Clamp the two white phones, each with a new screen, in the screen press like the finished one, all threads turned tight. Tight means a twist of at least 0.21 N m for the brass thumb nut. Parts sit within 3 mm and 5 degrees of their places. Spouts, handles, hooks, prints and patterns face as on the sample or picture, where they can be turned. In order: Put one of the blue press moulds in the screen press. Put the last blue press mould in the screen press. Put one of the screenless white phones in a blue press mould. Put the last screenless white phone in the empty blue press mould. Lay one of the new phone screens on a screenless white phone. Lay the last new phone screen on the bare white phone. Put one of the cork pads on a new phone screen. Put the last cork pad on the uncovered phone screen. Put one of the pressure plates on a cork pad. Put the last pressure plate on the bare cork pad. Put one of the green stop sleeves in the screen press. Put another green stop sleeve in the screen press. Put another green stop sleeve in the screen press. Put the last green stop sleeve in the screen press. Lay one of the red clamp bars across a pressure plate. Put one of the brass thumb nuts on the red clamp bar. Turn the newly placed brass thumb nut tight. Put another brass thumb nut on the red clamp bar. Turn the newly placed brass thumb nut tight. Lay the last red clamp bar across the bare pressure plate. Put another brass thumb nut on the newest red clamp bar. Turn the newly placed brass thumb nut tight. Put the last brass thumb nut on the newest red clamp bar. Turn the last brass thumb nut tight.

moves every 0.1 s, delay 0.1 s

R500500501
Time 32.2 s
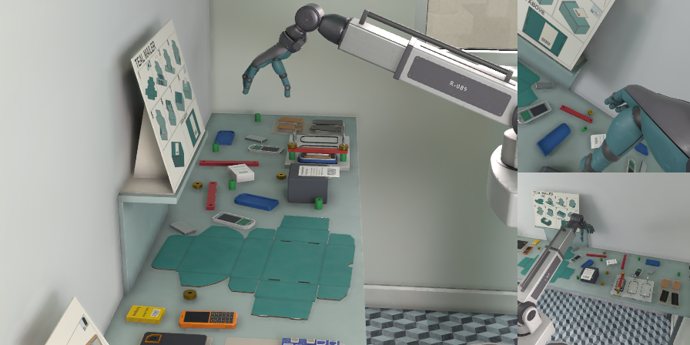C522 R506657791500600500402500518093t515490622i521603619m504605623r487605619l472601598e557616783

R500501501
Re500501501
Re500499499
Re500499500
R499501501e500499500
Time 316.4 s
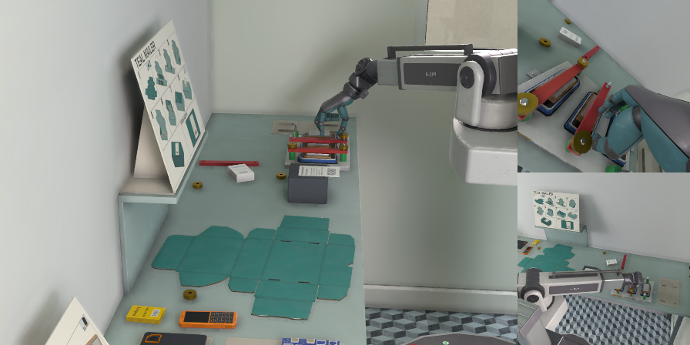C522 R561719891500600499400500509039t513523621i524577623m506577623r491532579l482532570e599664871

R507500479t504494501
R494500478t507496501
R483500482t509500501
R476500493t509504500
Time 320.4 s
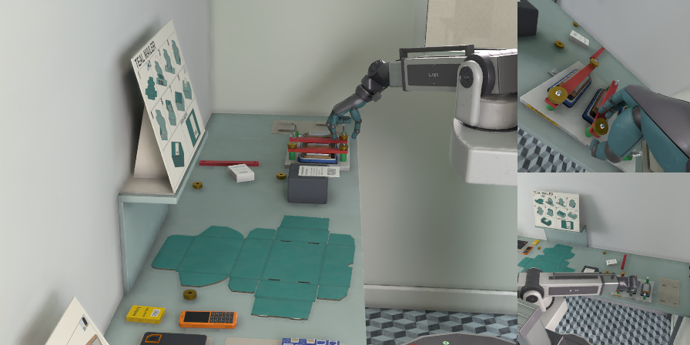C522 R569720885500600500400500509048t512514622i524577623m506577623r491532579l482532570e607664864

Rt502503500
hold
hold
R493500502501500500500
R487501503
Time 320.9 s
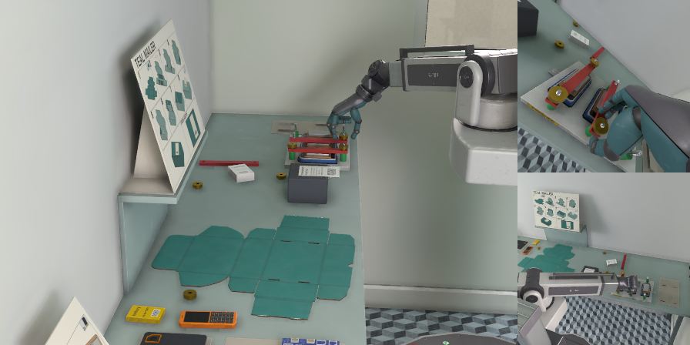C522 R569720885500600500400500509044t515518622i524577623m506577623r491532579l482532570e606664864

R484501495
R484500487
R480500488
R477500497t501508499
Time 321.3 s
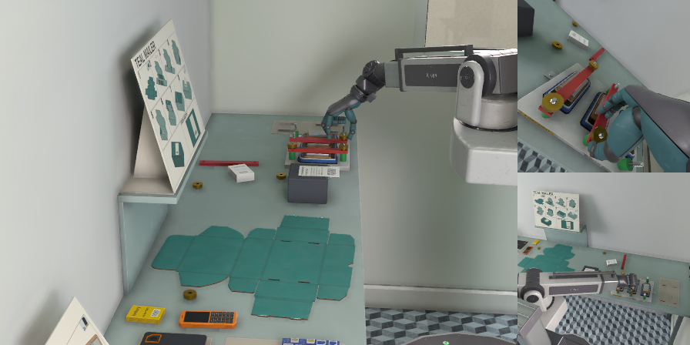C522 R564720883500600500400500509051t514511623i524577623m506577623r491532579l482532570e602664863

R479500510t499510498
R486500519t496510498
R497501525t494507499
R507501524t494502500
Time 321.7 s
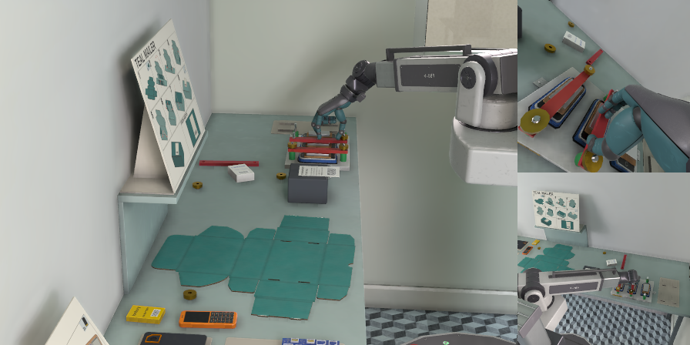C522 R556720886500600500400500509041t519521621i524577623m506577623r491532579l482532570e596664866

R517500514t499498501
R524500502t500496501
R522500488
R516500479t501501500i500498500m500498500
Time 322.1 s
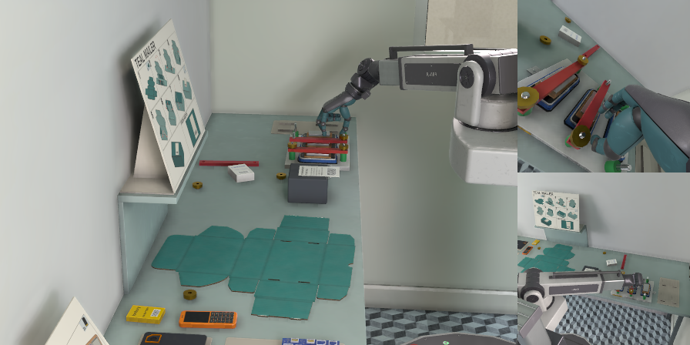C522 R563720892500600500400500509041t514521622i524577623m506577623r491532579l482532570e601665871

R511499482t501502500i500499500m500499500
R508499490t502511498i499495500m500496499r500499498l501500499
R504500497t502521495i499490499m500490498r500499496l501499496
Rt503530489i498484497m500485495l502499496
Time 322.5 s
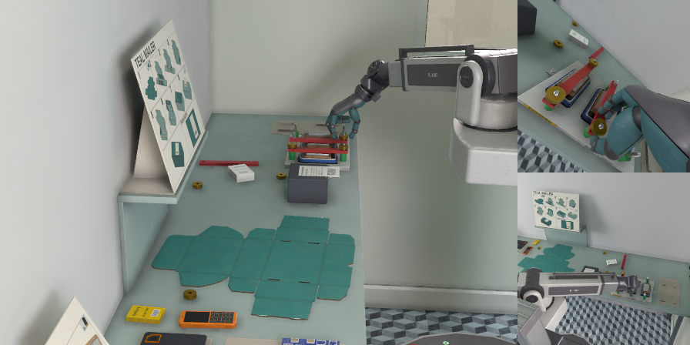C522 R569720885500600501400500509039t515522622i524575623m506575623r491531579l482532570e607664864

Rt500496501i500499500m500501501r500500501l500500502
Rt499490502i501506501l500501502
R498499500500497500500t499489502i501508501m500506502r500501502
R499500500500481499500i501504500l500501502
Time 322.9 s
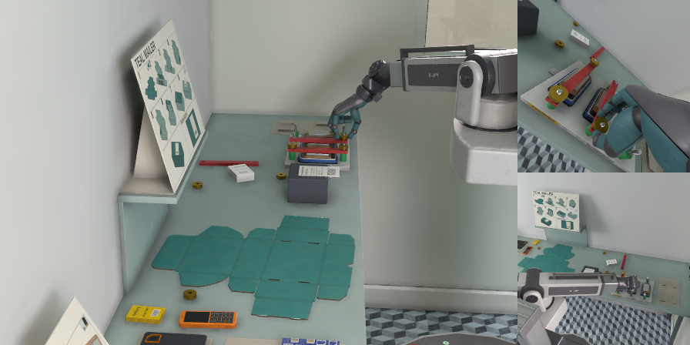C522 R569720885500600500400500509029t516527621i523570623m506571622r491531578l482532569e607664864

R500500500500464499500t500499500m500501500
R500500501499454500500i500499500m500499500
R500500501499452500500t500502500m500499500
R499500501499452500500
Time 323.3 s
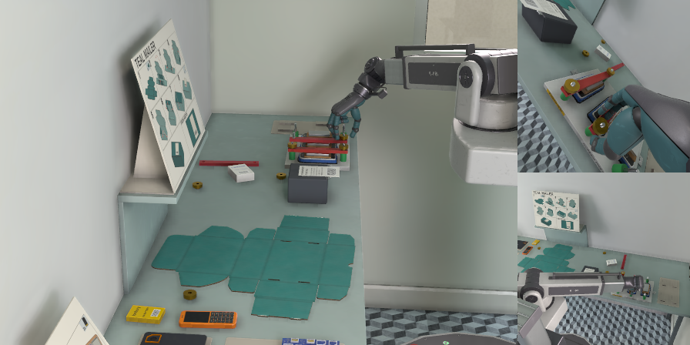C522 R569720885500600501406500467038t515521622i524573623m506574623r491532579l482532570e604664875

R499500501499452499500
R499500501499452499500
R499500501499451500500
R499500500499451500500
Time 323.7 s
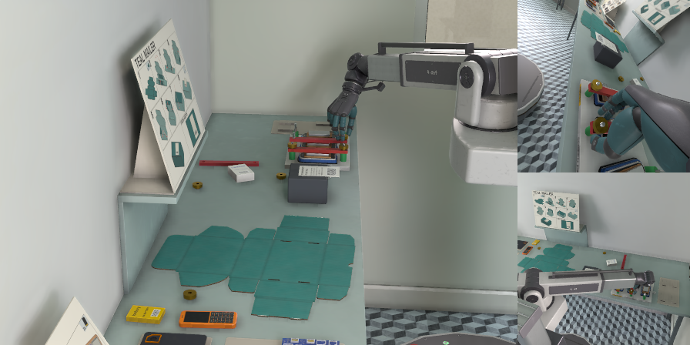C522 R570720886500600501455501410036t515522622i524573623m506573623r491532579l482532570e587665891

R499500500499455499500t500502500i500498500m500498500
R498500500499471499500t500505500i500495500m500495500
Ri500495500m500495500
R499500500500498499500t500505500i500494500m500495500
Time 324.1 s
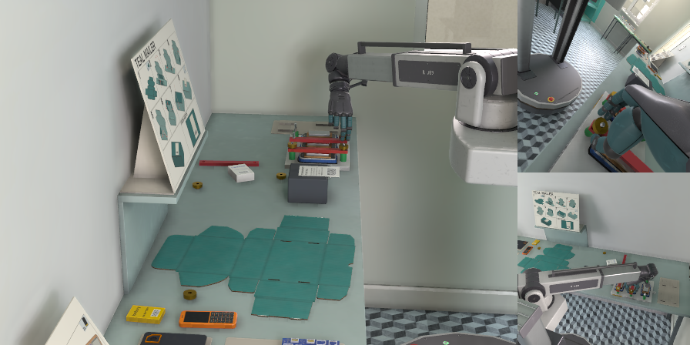C522 R570720886500600500504500400033t515524622i524571623m506571623r491532579l482532570e577665892

Rt500504500i500494500m500495500
Rt500504500i500494500m500497500
Rt500499500m500500499
Rt501511496i499494498m500493497r500499498l500500499
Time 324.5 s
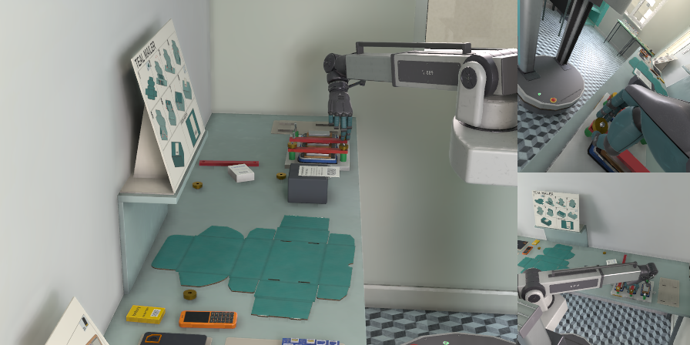C522 R570720886500600500506500400023t515528622i524565623m506567624r491532579l482532570e576665892

Rt502523491i498489497m499487495r500499496l501499496
Rt502524491i498488497
Rt502521492i498489497r500499496l502499496
Rr500499496l502500496
